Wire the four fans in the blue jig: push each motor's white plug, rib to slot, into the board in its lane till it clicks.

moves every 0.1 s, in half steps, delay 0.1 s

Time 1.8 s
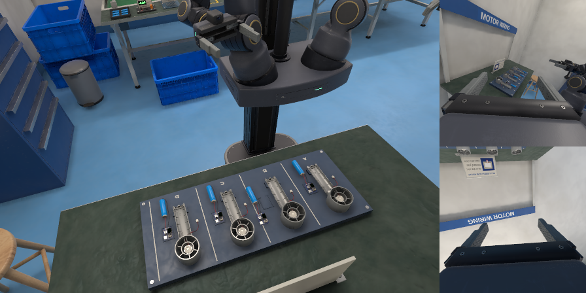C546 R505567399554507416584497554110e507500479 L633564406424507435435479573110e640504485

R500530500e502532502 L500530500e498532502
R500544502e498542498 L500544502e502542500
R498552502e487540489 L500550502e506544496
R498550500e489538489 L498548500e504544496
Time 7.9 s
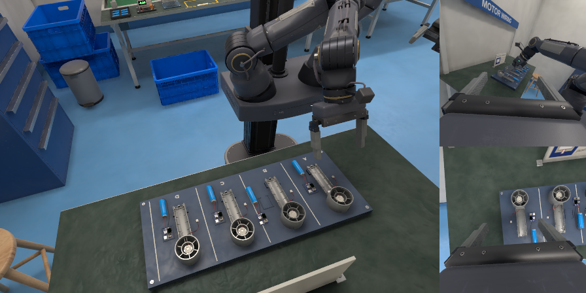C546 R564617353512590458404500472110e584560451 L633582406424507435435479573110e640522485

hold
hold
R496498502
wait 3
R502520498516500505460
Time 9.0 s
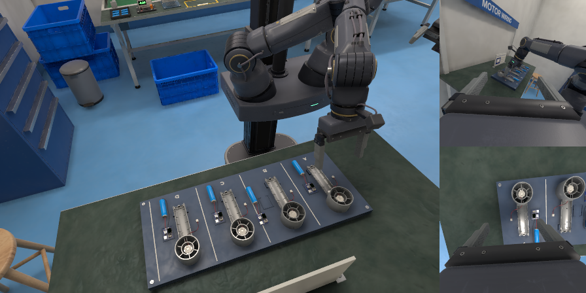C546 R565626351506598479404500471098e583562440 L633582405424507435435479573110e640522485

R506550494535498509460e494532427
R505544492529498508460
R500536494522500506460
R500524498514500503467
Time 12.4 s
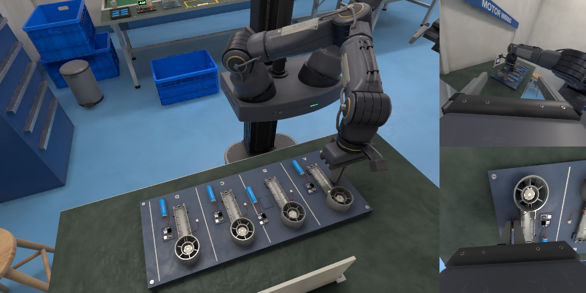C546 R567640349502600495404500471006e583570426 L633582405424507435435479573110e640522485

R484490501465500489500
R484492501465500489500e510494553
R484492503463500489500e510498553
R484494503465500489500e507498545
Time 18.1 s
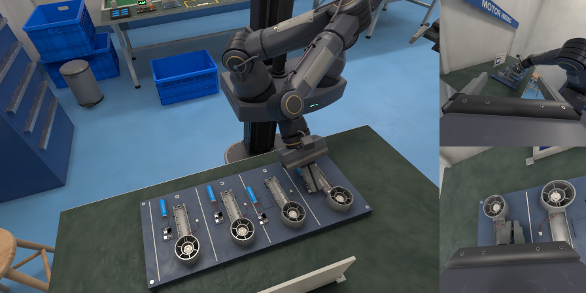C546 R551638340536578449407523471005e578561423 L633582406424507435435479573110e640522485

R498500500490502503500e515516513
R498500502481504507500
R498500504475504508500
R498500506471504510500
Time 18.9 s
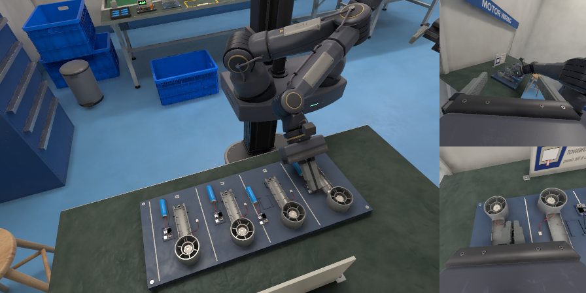C546 R551639341526562426405505471005e588576436 L633582406424507435435479573110e640522485

hold
R498500500500500500510
R498500500500500500508
hold
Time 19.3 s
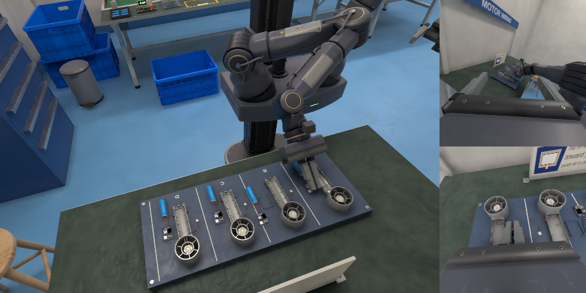C546 R551639341526561425405504470005e588576436 L633582406424507435435479573110e640522485

hold
R498500502502500500500
R498498506508500505500
R497496508513500509500
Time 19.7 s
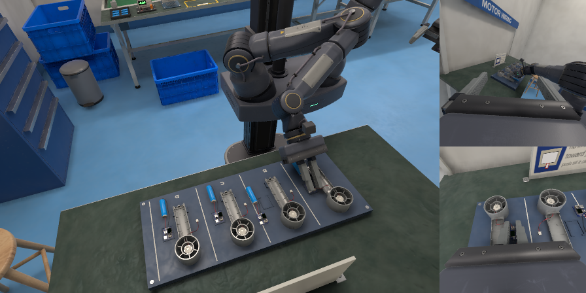C546 R551639341525564427404503471013e588575436 L633582405424507435435479573110e640522485

R497496510515500511500
R495496512517500511500
R495496514525500510500e484460499
R495498514533500511500e481460489
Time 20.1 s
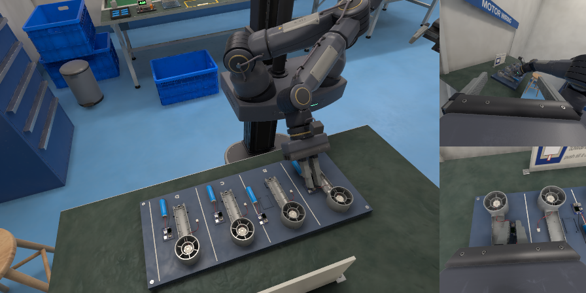C546 R551638343519576438404500471013e585567437 L633582406424507435435479573110e640522485

R495500510533500511500
R495500508529500510500
R495502508527500508500
R494500506527500508500
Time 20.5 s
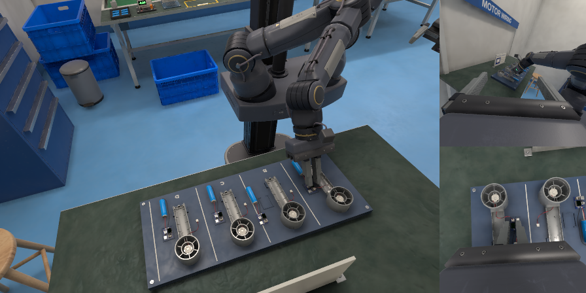C546 R550638345514588455404500471013e582562434 L633582405424507435435479573110e640522485

R496500506527500508500
R496502506527500508500
R498502502531500510500e495516463
R498502500535500511500
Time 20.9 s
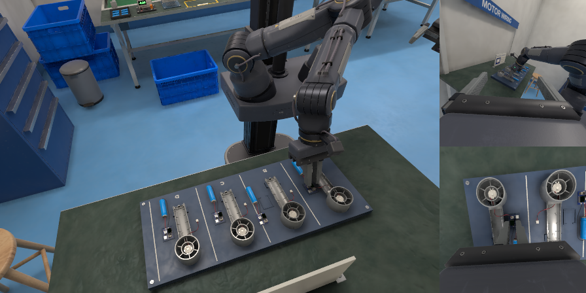C546 R550639346507597479404500471013e580563426 L633582406424507435435479573110e640522485

R500502496535498511500
R501500492533500511500
R498500496521500508500e491520463
hold
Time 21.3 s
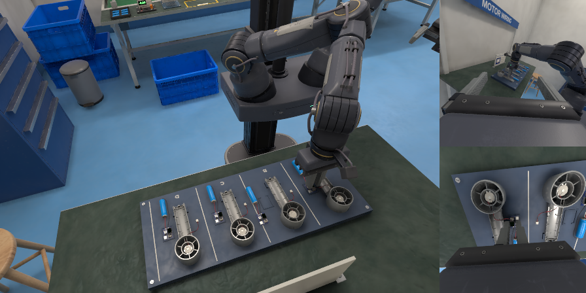C546 R550639344500600500404500471013e577565417 L633582405424507435435479573110e640522485

hold
hold
hold
hold
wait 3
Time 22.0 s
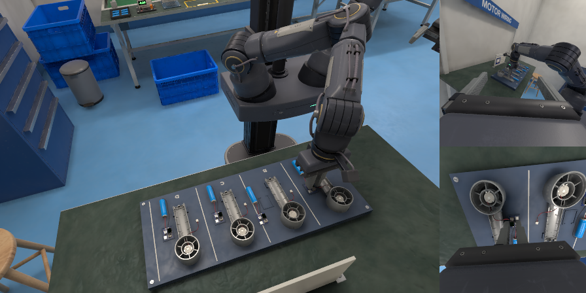C546 R550639344499600502404500471013e577567416 L633582405424507435435479573110e640522485

hold
R498498500500500500494
hold
hold
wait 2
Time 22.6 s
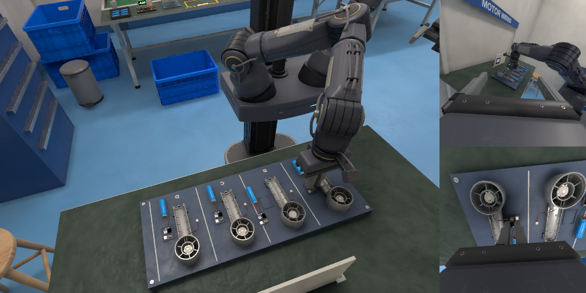C546 R550639344499600502404500471004e577567416 L633582405424507435435479573110e640522485

hold
R500502502
R500504502500500498500
R500508502
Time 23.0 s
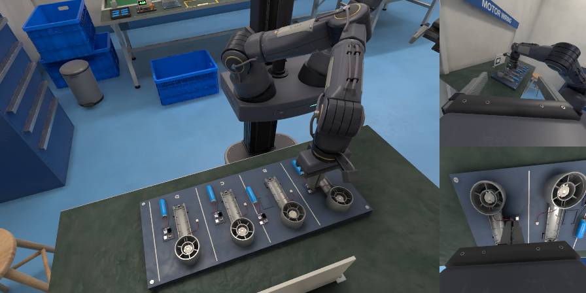C546 R550640344499600502404500471004e577567416 L633582405424507435435479573110e640522485

R498516500
R498524500
R498536500
R498538502
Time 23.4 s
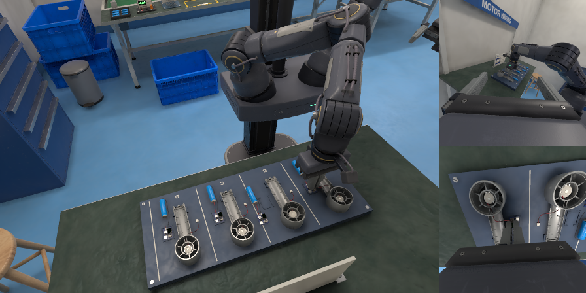C546 R550641344500600501404500470004e577567415 L633581406424507435435479573110e640522485

hold
R498532502
R498522502
R498510502e502510498
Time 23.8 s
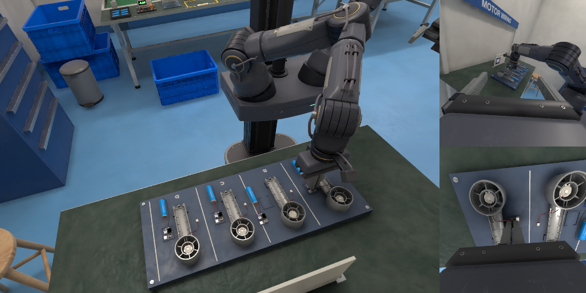C546 R550641344500600500404500471004e577567415 L633582406424507435435479573110e640522485

R498500502e502506498
R498494500
hold
R498496502
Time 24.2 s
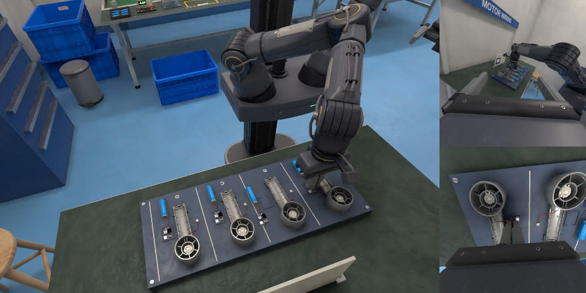C546 R550640344500600502404500471004e577567415 L633582405424507435435479573110e640522485

hold
hold
hold
R498496506500500500510
R493492508498500500516
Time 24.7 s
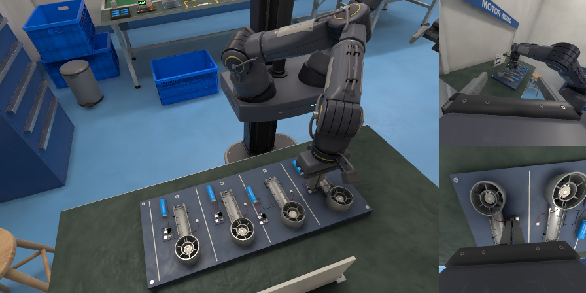C546 R550640344500600502404500471004e577567415 L633581405424507435435479573110e640522485

R482486503490500497500
R464482495480500494527
R435480483473500490500e486474501
R410482471469500490500e473470484
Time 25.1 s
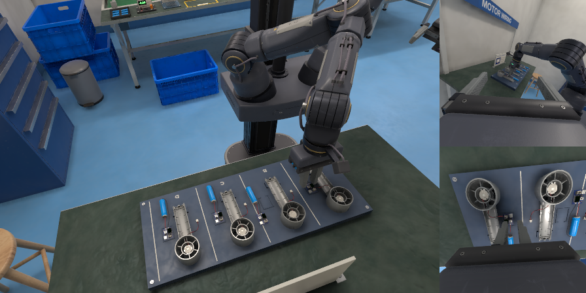C546 R545637344503600492404500470028e576563418 L633582406424507435435479573110e640522485

R402490464475500492500e461472463
R403494460480500494500e454480446
R406500449e447496430
R416506439502502500500e442512421
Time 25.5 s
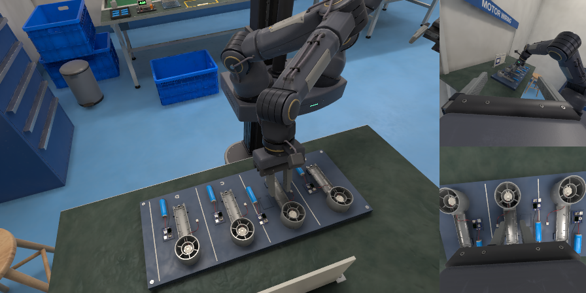C546 R523635336508596474404500470031e568557411 L633581405424507435435479573110e640522485

R446510440512500503500e450530426
R476512446518500505500
R497512466515500507500
R501510486512500505500
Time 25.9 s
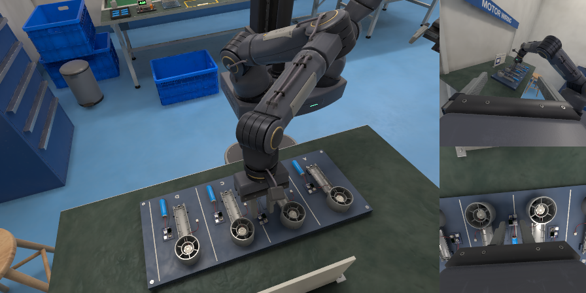C546 R514637323505599484404500471031e557563395 L633581405424507435435479573110e640522485

R500504498508500503500
hold
hold
hold
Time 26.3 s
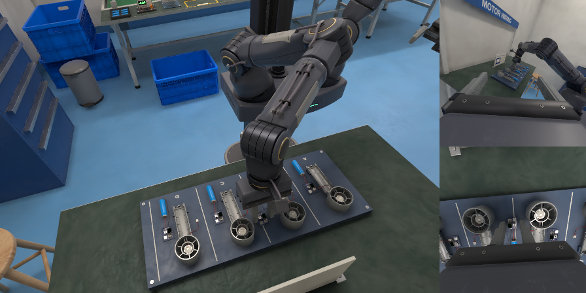C546 R514638322503599489404500471031e555566392 L633581405424507435435479573110e640522485

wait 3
R500510500508498503500
R502518500516498505500
R502516500514498503500
R500510502508500503500
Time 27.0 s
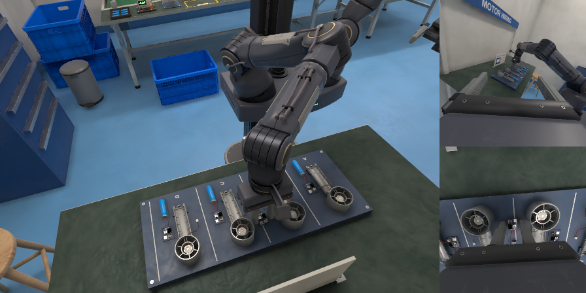C546 R514641322501600496405500470031e554569389 L633582405424507435435479573110e640522485

R500506502506500502500
R498504500
R498502500
hold
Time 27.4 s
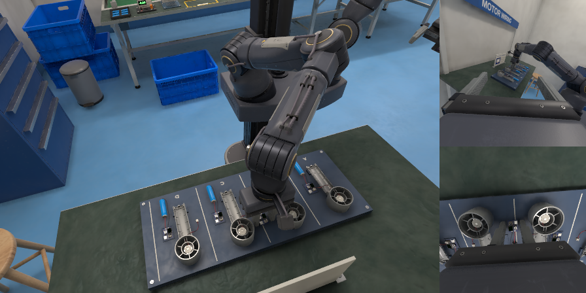C546 R514642322500600500405500470031e554570388 L633581405424507435435479573110e640522485

R500498502500500500497
hold
hold
R498500502500500500497
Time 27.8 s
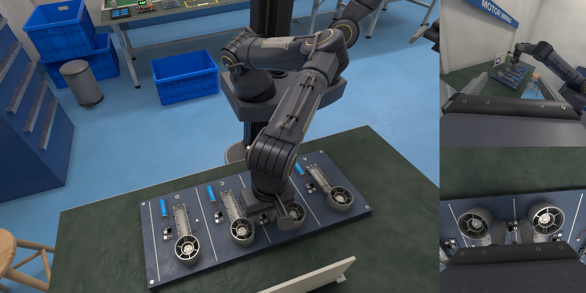C546 R514642322500600500405500470028e554570388 L633581405424507435435479573110e640522485

hold
R498500502500500500497
hold
R498498502500500498497
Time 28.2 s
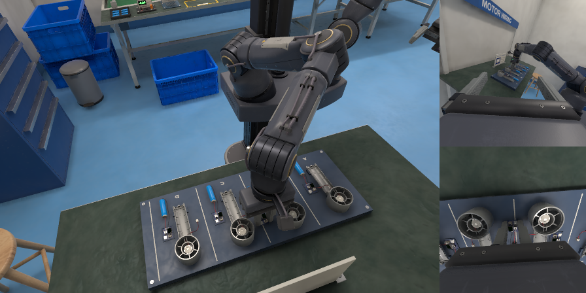C546 R514642322500600500405500470022e554570388 L633581405424507435435479573110e640522485

hold
R500498500500500500497
R500500500500500500497
hold
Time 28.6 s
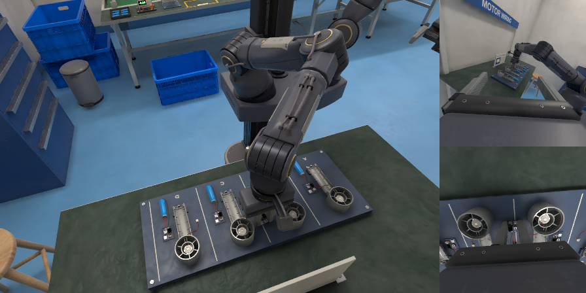C546 R514642322500600500405500470022e553570388 L633581405424507435435479573110e640522485

R498498502
R498498502500500500497
hold
hold
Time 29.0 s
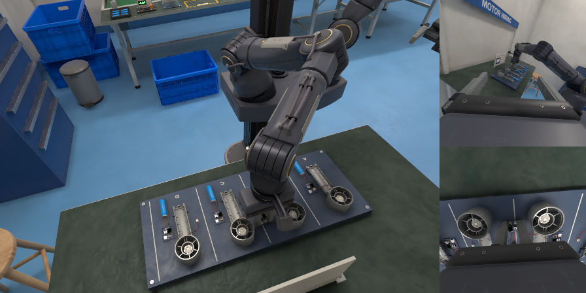C546 R514642322500600500405500470022e553570388 L633581405424507435435479573110e640522485

R500496502
R500492504
R504492522e517496513
R511496543500502500500e532494527
R516498549
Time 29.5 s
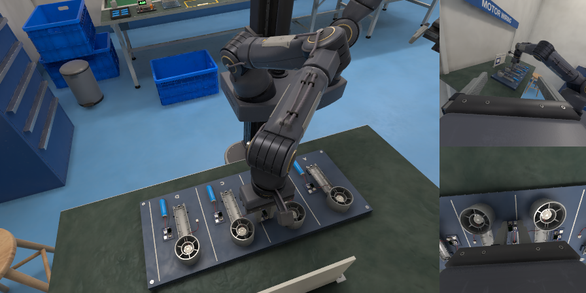C546 R516641326501600500405501470022e557569391 L633581405424507435435479573110e640522485

R514498547
R509498535
R504498520
hold
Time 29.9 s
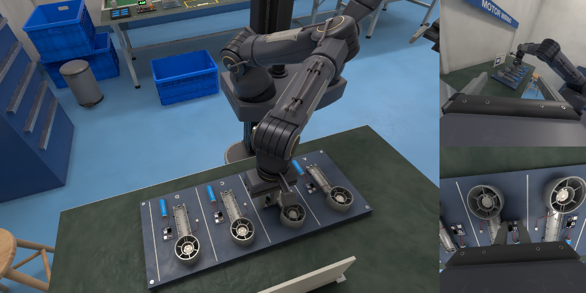C546 R518641333500600500404500470022e562566397 L633581406424507435435479573110e640522485

hold
hold
hold
hold
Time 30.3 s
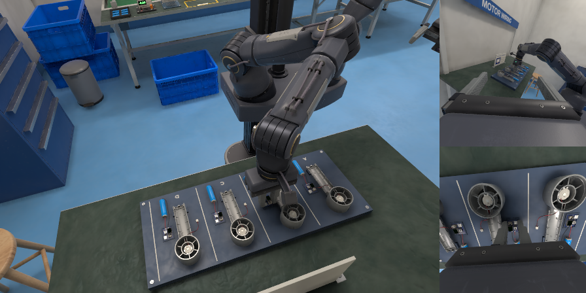C546 R518641334500600500404500470022e562566397 L633582405424507435435479573110e640522485

hold
hold
R498502502512500495500
R498502502525500492500
R496500500518500495500
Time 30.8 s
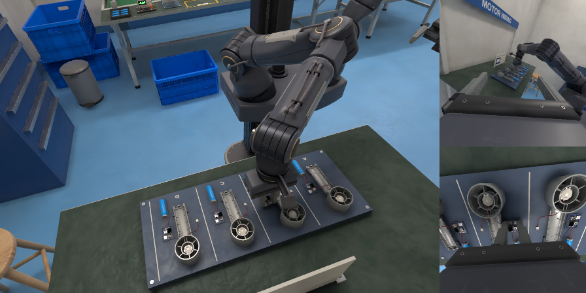C546 R518641334503600509405506471022e558567393 L633582405424507435435479573110e640522485

R498500500
R498500500
R496500498
R496500498492500501500
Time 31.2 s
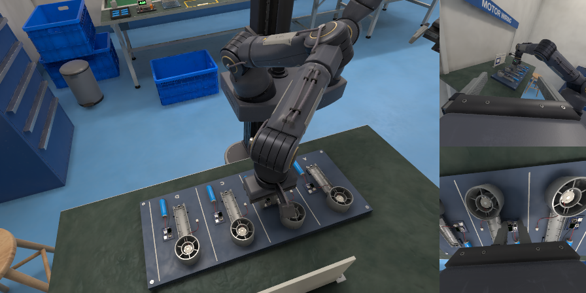C546 R518641333504599512405507471022e556568392 L633581406424507435435479573110e640522485

R498502500484500503500
R500502502482502505500e526500522
R500502502488500505500
R500500502494500502500
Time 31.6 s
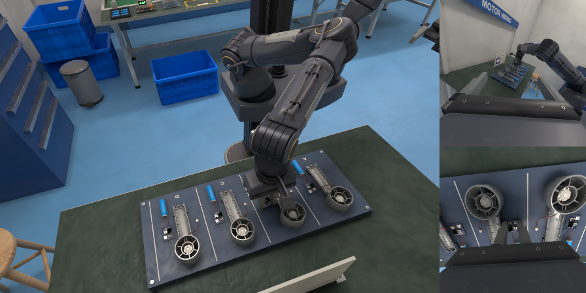C546 R518642333501600502404501471022e560567395 L633582406424507435435479573110e640522485

R500500502498500500500
R498500502
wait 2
R498500502500500500504
hold
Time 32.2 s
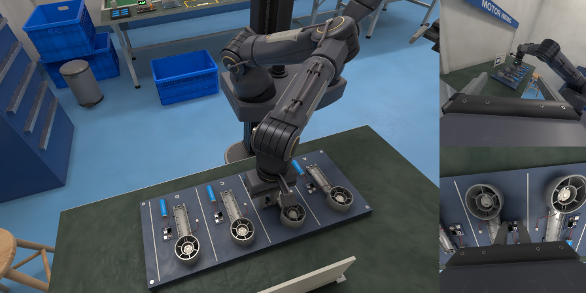C546 R518642333500600500404500471022e561567396 L633582405424507435435479573110e640522485

hold
hold
R498496500
R498492500
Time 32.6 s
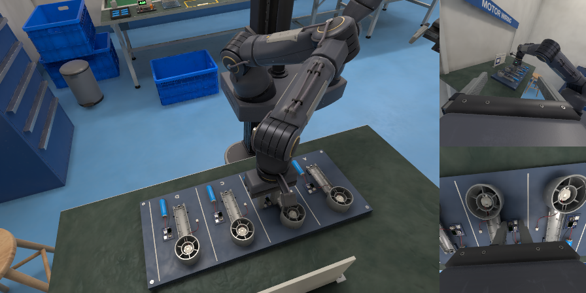C546 R518642333500600500404500471025e561567396 L633582405424507435435479573110e640522485

R498490502
hold
hold
hold
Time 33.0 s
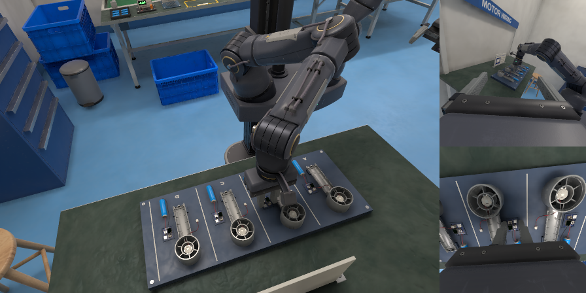C546 R518641333500600500404500471026e561566396 L633581405424507435435479573110e640522485

R502486504
R505476508500500500489
R525476516502500500500
R544486523508500503500e526504524
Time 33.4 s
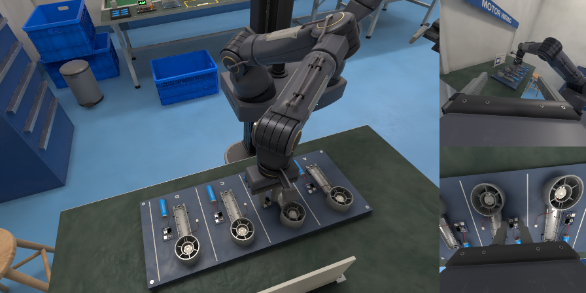C546 R519638334500600500404500471026e562565398 L633581405424507435435479573110e640522485

R562496527510500503500e536514529
R568506523508500503500e534516529
R553512514506500502500
R534516507506500500500
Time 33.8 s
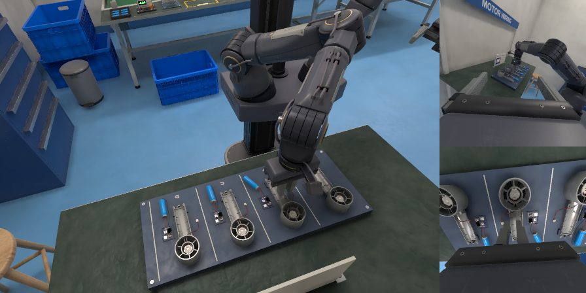C546 R532637339498600506404500471015e568566404 L633582405424507435435479573110e640522485

R514512503
hold
hold
hold
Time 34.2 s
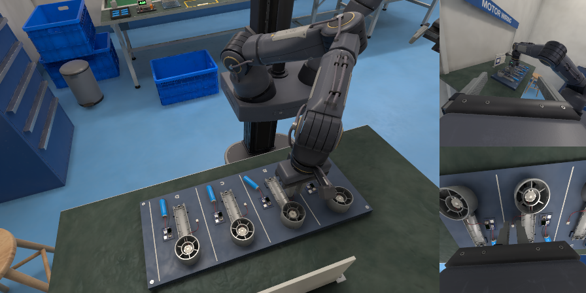C546 R536639339498600508404500471015e570568405 L633581405424507435435479573110e640522485

R500498500
hold
hold
hold
R500508498
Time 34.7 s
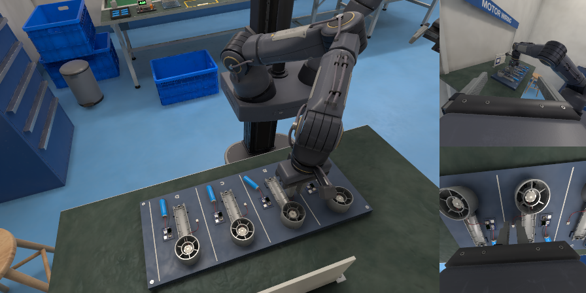C546 R536639339498600508404500471015e570568405 L633582405424507435435479573110e640522485

R500516494
R500514496
R498508500
hold
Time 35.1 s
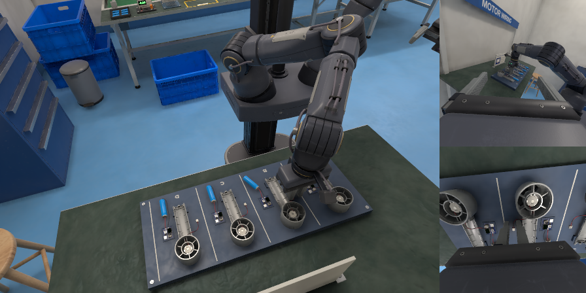C546 R537642338498600508404500471015e569569404 L633582405424507435435479573110e640522485

hold
R498500502500502500497
hold
R498500502500500500496
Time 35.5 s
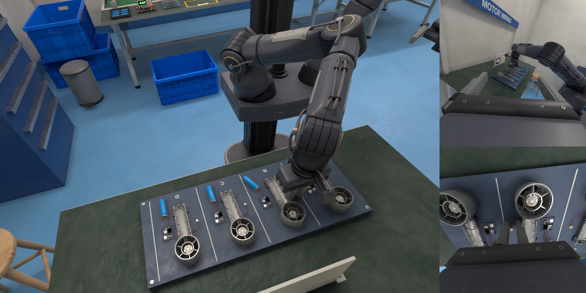C546 R537642338498600508404500471015e570569404 L633582405424507435435479573110e640522485

hold
R500500502500500500497
hold
R500500502500500500497
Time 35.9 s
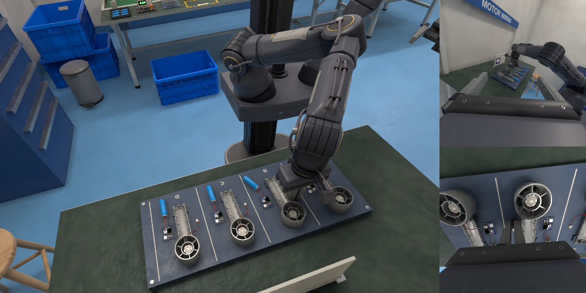C546 R537642338497600508404500471007e570569404 L633582405424507435435479573110e640522485

hold
hold
hold
hold
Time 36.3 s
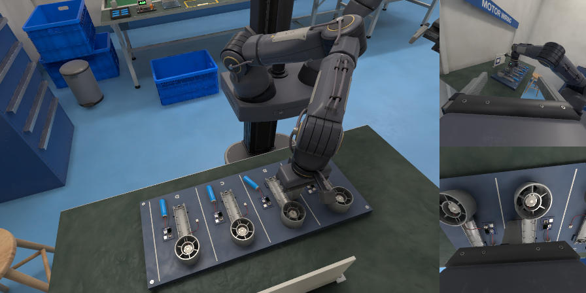C546 R537642338497600508404500471000e570569404 L633582405424507435435479573110e640522485

hold
R500500502500500498513
hold
hold
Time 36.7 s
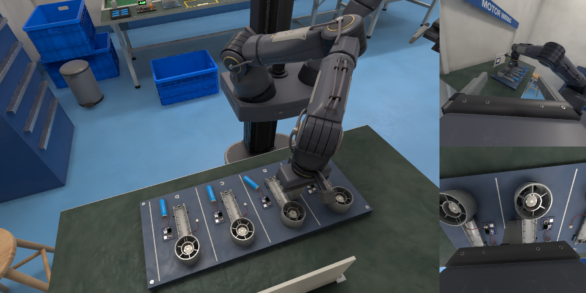C546 R537642338498600508404500472000e570569404 L633582405424507435435479573110e640522485

hold
R496498500
hold
hold
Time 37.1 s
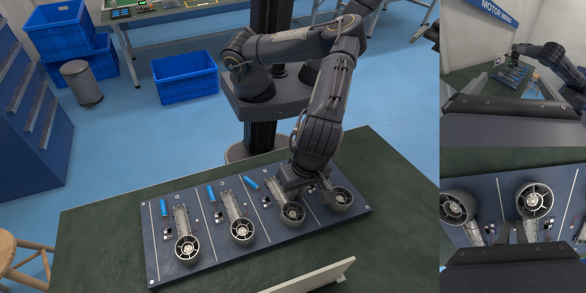C546 R537642338498600508404500471013e570569404 L633582406424507435435479573110e640522485

hold
hold
hold
R498500502
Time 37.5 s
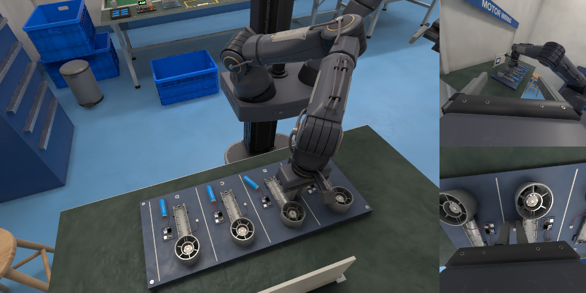C546 R537642338498600508404500471013e570569404 L633582405424507435435479573110e640522485

R498498502
R498494502
R498494502
R498494502500498500500
